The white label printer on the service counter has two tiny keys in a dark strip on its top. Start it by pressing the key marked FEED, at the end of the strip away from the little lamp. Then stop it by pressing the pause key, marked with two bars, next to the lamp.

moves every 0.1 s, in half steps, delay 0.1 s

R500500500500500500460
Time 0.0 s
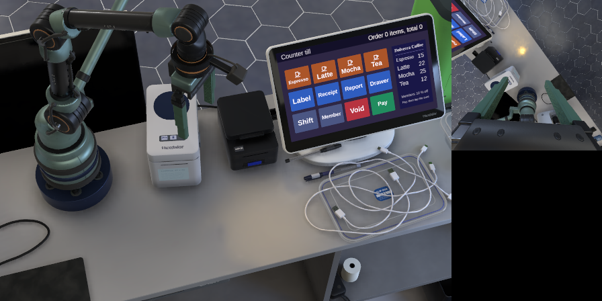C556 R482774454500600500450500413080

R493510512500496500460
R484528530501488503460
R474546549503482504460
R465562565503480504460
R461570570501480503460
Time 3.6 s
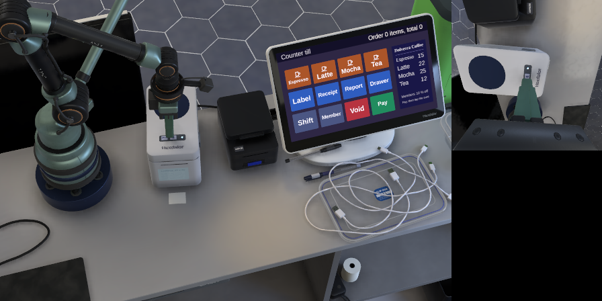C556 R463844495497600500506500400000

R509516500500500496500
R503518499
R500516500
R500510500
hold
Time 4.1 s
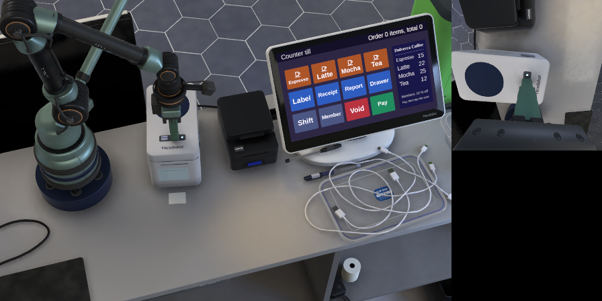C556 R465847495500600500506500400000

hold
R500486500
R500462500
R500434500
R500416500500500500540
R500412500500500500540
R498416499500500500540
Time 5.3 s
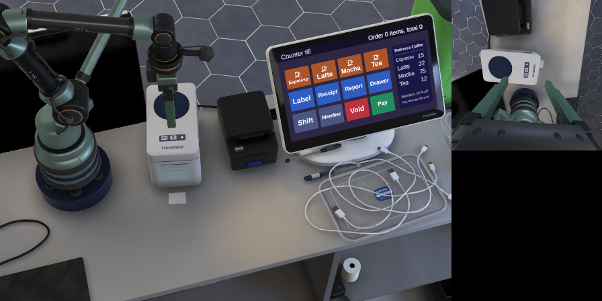C556 R465820495500600500506500400080

hold
hold
hold
hold
hold
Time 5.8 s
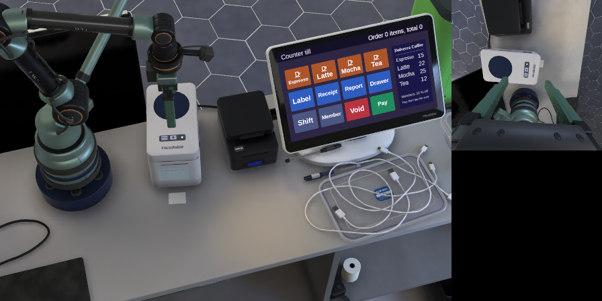C556 R465820495500600500506500400080

hold
hold
hold
hold
hold
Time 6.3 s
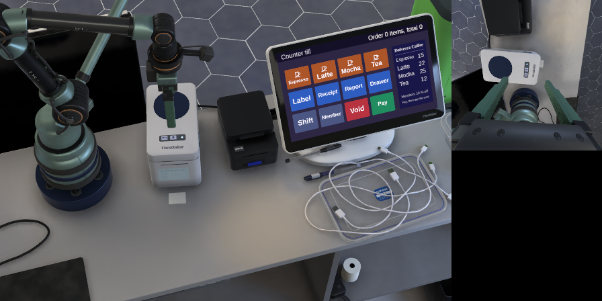C556 R465820495500600500506500400080

done
